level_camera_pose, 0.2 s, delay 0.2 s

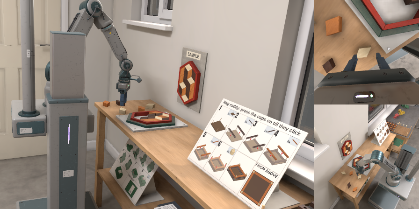R -154 513 1818, 0 100 0, -14 0 -99, 57. Base. Camera 585, 2 27 96, 100 -9 0
R462628704500600500486500401057 B500500500

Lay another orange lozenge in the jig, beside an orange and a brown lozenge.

R446628722499600501457500410057
